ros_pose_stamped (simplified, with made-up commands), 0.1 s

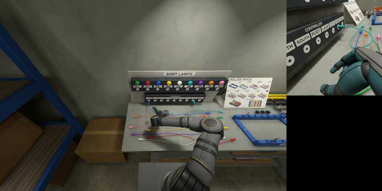R 566 -13 77, 81 8 -59, 11 -99 1, 16, tips 13 19 104, 13 60 106, 5 37 62. Base. Head 0 42. Camera 24 159 741, 75 0 -66, 0 -100 0
pose: {position: {x: 0.5660, y: -0.0128, z: 0.0769}, orientation: {x: -0.889, y: -0.050, z: -0.454, w: 0.022}}
gripper: {position: 0.0165}
thumb: {thumb_x: 0.0128, thumb_y: 0.0190, thumb_z: 0.1041}
index: {index_x: 0.0131, index_y: 0.0595, index_z: 0.1056}
middle: {middle_x: 0.0052, middle_y: 0.0365, middle_z: 0.0622}
base: {forward: 0.0000, left: 0.0000, turn_left: 0.000}
head: {pan: 0.001, tilt: 0.725}

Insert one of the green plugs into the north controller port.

pose: {position: {x: 0.5715, y: 0.0004, z: 0.0596}, orientation: {x: -0.881, y: -0.131, z: -0.450, w: 0.064}}
gripper: {position: 0.0166}
thumb: {thumb_x: 0.0130, thumb_y: 0.0191, thumb_z: 0.1041}
index: {index_x: 0.0129, index_y: 0.0597, index_z: 0.1056}
middle: {middle_x: 0.0052, middle_y: 0.0367, middle_z: 0.0621}
base: {forward: 0.0001, left: 0.0001, turn_left: 0.000}
